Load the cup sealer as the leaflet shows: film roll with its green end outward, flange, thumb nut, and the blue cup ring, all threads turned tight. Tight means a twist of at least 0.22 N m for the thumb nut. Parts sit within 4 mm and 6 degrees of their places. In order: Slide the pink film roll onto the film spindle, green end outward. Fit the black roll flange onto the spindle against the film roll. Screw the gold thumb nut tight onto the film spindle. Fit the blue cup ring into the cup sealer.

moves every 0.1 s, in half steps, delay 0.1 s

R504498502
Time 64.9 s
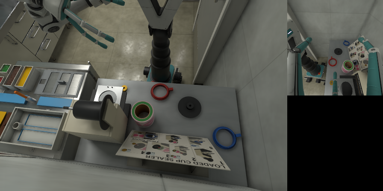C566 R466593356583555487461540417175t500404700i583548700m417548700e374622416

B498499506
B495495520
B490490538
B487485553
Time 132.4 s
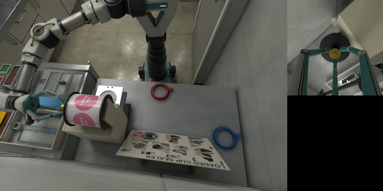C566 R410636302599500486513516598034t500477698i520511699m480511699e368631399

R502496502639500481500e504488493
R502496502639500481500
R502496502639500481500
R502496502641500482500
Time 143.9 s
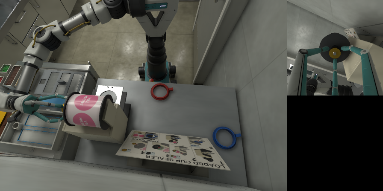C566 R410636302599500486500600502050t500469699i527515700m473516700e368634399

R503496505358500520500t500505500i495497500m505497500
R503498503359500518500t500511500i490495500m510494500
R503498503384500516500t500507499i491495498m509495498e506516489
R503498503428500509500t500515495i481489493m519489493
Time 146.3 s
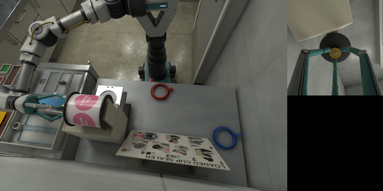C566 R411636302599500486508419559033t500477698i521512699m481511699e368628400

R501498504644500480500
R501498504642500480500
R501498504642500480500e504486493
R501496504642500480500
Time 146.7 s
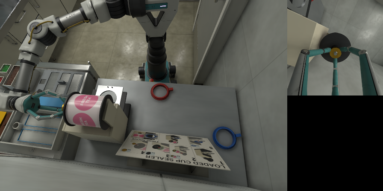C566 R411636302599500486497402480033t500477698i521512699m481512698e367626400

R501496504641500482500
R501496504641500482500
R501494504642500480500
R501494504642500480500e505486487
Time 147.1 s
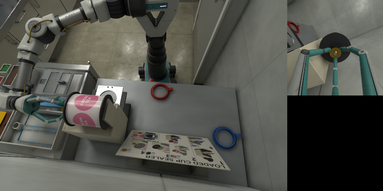C566 R411636302599500486487458410033t500477698i521511699m481512698e367623400

R502494502616500482500
R502494502574500490500
Ri466480484m531486487
hold
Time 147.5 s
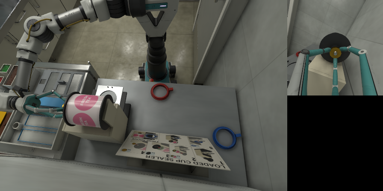C566 R411636302599500486486510402033t500477698i521511699m481512698e367621400

hold
hold
R500494502494500501500t500518495i475485490m524489491
R500494502483500502500t500506499i491495498m508496498
R502494502447500507500t500499500i501500500m500501500
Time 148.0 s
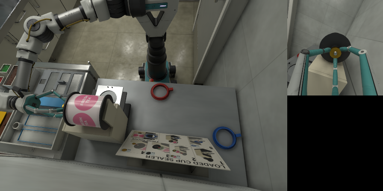C566 R411636302599500486486510402034t500477698i521512699m481512699e367621400

R502496502409500513500t500499500i501500500m500501500
R502496502380500517500t500499500i502500500m500502500
R502496502369500518500t500498500i502500500m500502500e504514491
R503496503365500520500t500496500i504502500m498502500
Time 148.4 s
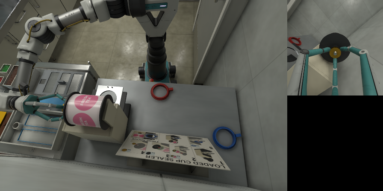C566 R410636302599500486487460409039t500474699i523513699m478513699e367623400

R505498503365500520500m498501499
R503498503365500520500m497502500
R503498503365500520500t500499500i501501500m497501500
R503496503365500520500t500498501e504512491
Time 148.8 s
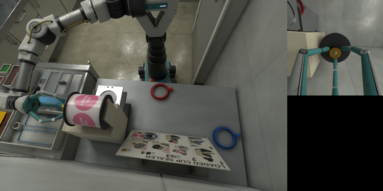C566 R410636302599500486495406465046t500471699i527515699m476515699e367625400

R503496503365500520500
R503496503365500520500
R503498503365500520500m499501501
R503496503365500520500
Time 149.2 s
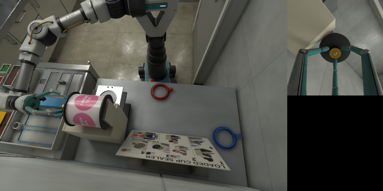C566 R411636302599500486507414550049t500469700i527515699m473515699e367628400

R503496503365500520500e504514493
R503496503365500518500
R503498503365500518500
R503498503365500520500
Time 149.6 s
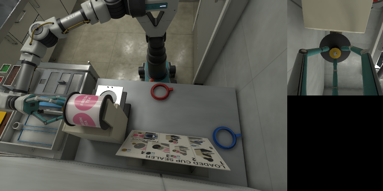C566 R411636302599500486513476596050t500469700i527515699m473516700e368630400

R503496503363500519500e506512493
R503496503363500519500
R503496503365500520500
R503498503365500518500
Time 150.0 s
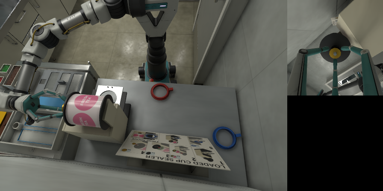C566 R411636302599500486512544589050t500469700i527515699m473516700e368631400

R502498502365500518500
R501498504365500518500e506514493
R502496502365500520500t500503500i497499500m503498500
R503496505365500520500t500509500i493496500m508495500
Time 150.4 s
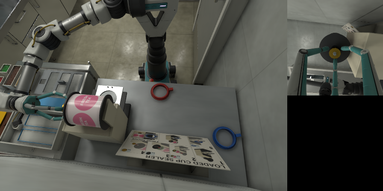C566 R411636302599500486505595531050t500469700i527515699m473516700e368634400

R503496503371500519500t500504499i495497499m505497499
R503498503410500511500t500516495i480489493m520488493
R502498502460500506500t500528490i466481485m535481484
R502496502528500496500t500536485i456474477m547476476
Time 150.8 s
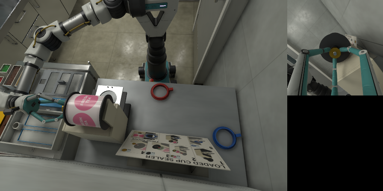C566 R411636302599500486495594466035t500476698i520512698m478510699e368635400

R502498502580500489500t500535486m546478477
R502498502614500484500e501488494
R500498502629500483500i457473477
R500498502631500482500
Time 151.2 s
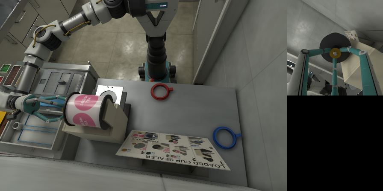C566 R411636303599500486502598518033t500478697i520512698m480510698e368634400

R500498502633500482500
R502500502631500482500
R502500502631500482500t500533487m545479477e501488494
R502500502631500482500
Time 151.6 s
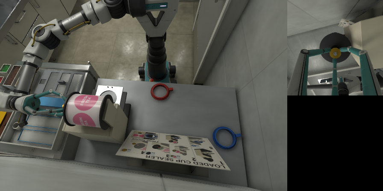C566 R411636302599500486510566574033t500478697i520512698m480510698e368633400

R502500502632500484500
R502500502632500484500
R502500502632500484500
R501500504631500482500m546479477e503488497
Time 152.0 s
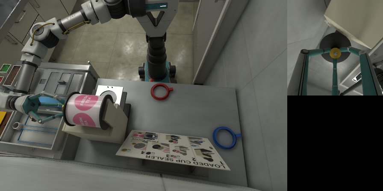C566 R411636302599500486514486598033t500478697i520512698m480511698e368630400

R501500504631500482500
R501500504631500482500
R501500504631500482500
R501498504631500482500
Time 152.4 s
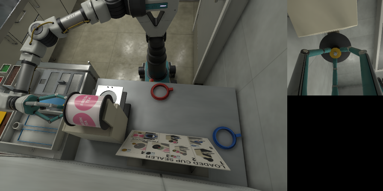C566 R411636302599500486509428569033t500478697i520512698m480511698e368628400

R501498506629500483500
R501498506616500486500e502488490
R501498506599500487500
R501496506587500488500
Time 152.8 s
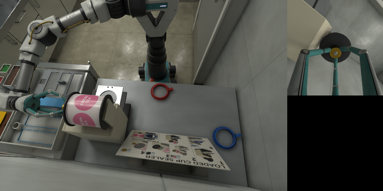C566 R411636302599500486501400505033t500478697i523510698m483513698e367627400

R502496509576500490500t500532488i452478477m541475478
R502496509553498493500i450481477m538473479
R502494511529498496500i448483476m535471479
Ri447484476m534470479
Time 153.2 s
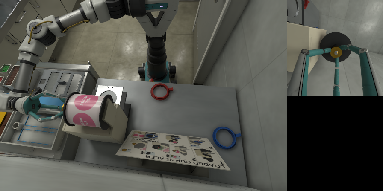C566 R411637301599500486495406465034t500479697i526507698m487516698e368625399

hold
Ri446486476m533468479
Rt501532488i447483476m536470478
R500494508509500498500t501532488i447481474m538471478
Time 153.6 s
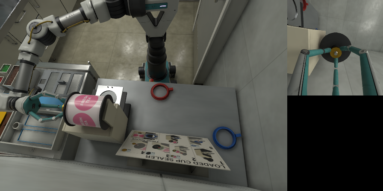C566 R411636302599500486495407464033t500478697i523511698m483513698e368625399

R501494506523500497500
R501494506536500496500
R501494506542500495500
R501494506544500493500t501532488i448482474
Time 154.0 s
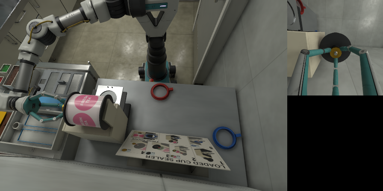C566 R411636302599500486493414450033t500478697i523511698m483513698e367625400

R501494506544500493500t501532488i448483475
R501494506538500494500
Rt501531489i447484476m537469478
R501492506t501531489i446486476m536468478
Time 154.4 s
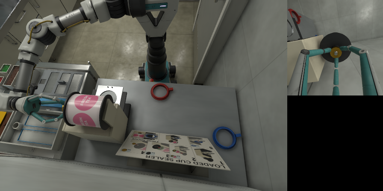C566 R411637302599500486491425435033t500479697i524510698m484515698e367625400

R501492506506500499500
Rt501531488i446487475m535467478
Rt501531489i445487475
R501492506506500499500t501531489m535466478
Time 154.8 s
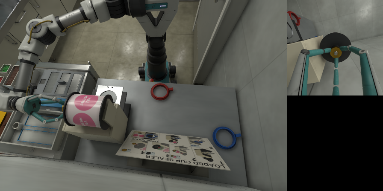C566 R411637302599500486490427433033t500479697i524510698m484514698e367625400

R501492506515500497500t501531489i445488475e503494486
R501492506526500495500t501531489
R501492504534500495500t502531489
R501492504536500496500t502531489i444489475
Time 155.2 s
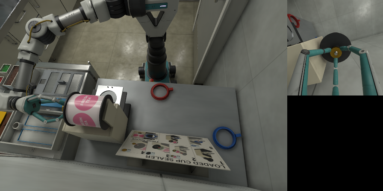C566 R411637302599500486489434426033t500479697i524510698m483512698e367624400

R501490504529500496500t502531489
Rt502531489i443490474
Rt502531489i443491474m535467478
Rt502531489
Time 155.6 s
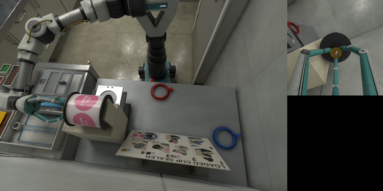C566 R411637302599500486489442419033t500478697i524510698m483513698e367623400

Rt502531489i442491474
Rt502530489i442492474
Rt501516495i469492489m519483491
Rt500500501i500500501m501500500
Rt500499500i501501500m499500500
Rt500499499i500502500m498500500
R503494505t500500499i501502500m499500500
Rt500500499i503502500m500501499
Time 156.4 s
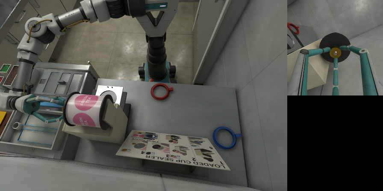C566 R411636302599500486488443418039t500474698i525510699m480514699e367623400

Rt500499500i502501500m499501499
hold
Ri499500500
Ri499501500m498501500
R499496504t500498501i499502500m496501501
R491496504498500502500t500497501i500503500m496500501
R485494511493500503500t500492501i505505500m492502501
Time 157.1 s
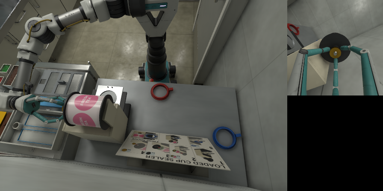C566 R411636302599500486488444418044t500473698i527513699m477516698e367623400

R481492522489500504500t500488501i509507501m489505501
R486486538480500506500t500484501i513508501m486508501
R496480554471500510500t500483500i514509500m485508500
R512476568464500515500t500483500i515509500m485508500
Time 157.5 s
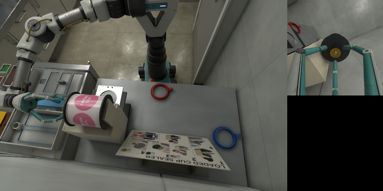C566 R407635306599501485489437423076t500455700i538522700m462522700e366623405

R524472577460500516500t500484500i515509500m485508500
R533472583457500517500t500488500i512507500m488507500
R535470583455500517500
R537472586455498517500
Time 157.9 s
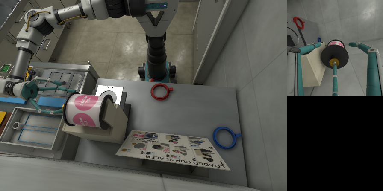C566 R410632316599506484495423437115t500437700i555532700m443533700e362623417

R540470587455498517500t500499500m506498501
R545468586455496519500m510497501
R541470583455498519500m504499500
R535472583455498517500m500500499e505522581
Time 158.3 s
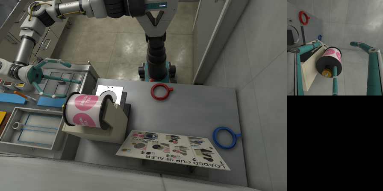C566 R417627332597513481505408462119t500434700i557533700m444533700e360625437

R535474585455498517500m499500500e506528583
R538476580457496517500m499500500
R544480569457494519500
R552490552461490520500
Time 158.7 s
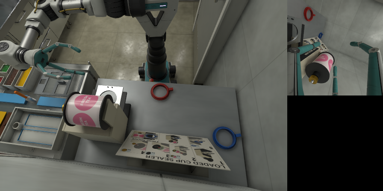C566 R421624344596517479513402484119t500434700i557533700m443533699e361629448

R562500534462486522500
R572508516466482525500
R579516505467480528500
R584520500469478528500
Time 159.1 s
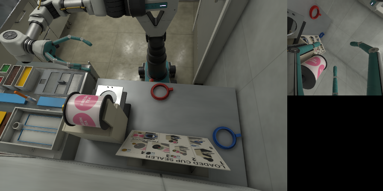C566 R432625351595526481528405510119t500434700i557533700m443533699e361629451

R585522496469478528500
R587522496469478528500
R585522496469478530500
R586520498469478530500
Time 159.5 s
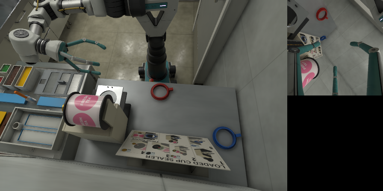C566 R446630350591539488540414531119t500434700i557533700m443533699e360626442

R586520498469478530500
R586522498469478528500
R586522498469478528500
R586522498469478530500
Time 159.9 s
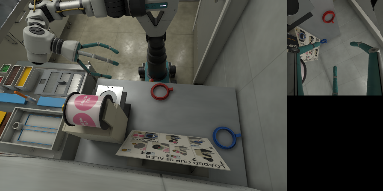C566 R458634350586550491548427549119t500434700i557533700m443533699e360623434

R586522498469478530500
R588522499469480530500
R588522499469480528500
R588522501469478528500
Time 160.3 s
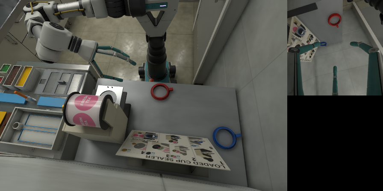C566 R472639349577563491551446567119t500434700i557533700m443533699e361618421

R588522501469478530500e527444424
R588522501469478530500e534432419
R588522501467478530500e542428419
R588524501469478528500
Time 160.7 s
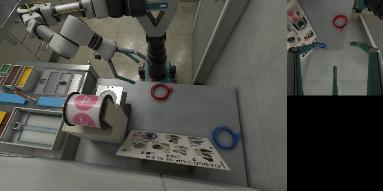C566 R486644348567574488549468581119t500434700i557533700m443533699e366609406

R586526500469478528500
R586524500469478528500
R587524503469478530500
R589524503467478530500
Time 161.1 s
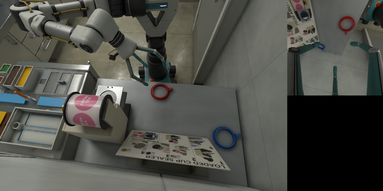C566 R499649348556581483541491591119t500434700i557533700m443533699e376597390

R589526503467478530500e601418422
R587526503467478528500e613416433
R587526503469478528500e624418437
R584524502471480529500
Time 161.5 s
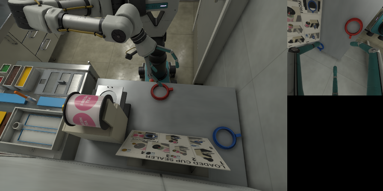C566 R513654347544586473528515595119t500434700i557533700m443533699e394583375

R577524503472482525500
R563520503477486520500
R544512504482488515500
R526506502
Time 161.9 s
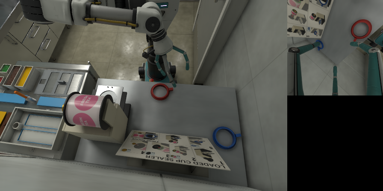C566 R526659346534587464514533593119t500434700i557533700m443533699e416571366

R512502503495496505500
hold
hold
hold
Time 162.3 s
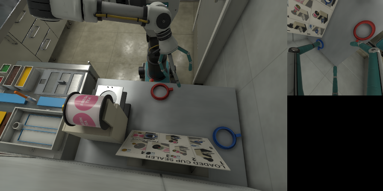C566 R529660346532587461510538592119t500434700i557533700m443533699e422569365

hold
hold
R502500500
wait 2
B501504500
B502515500
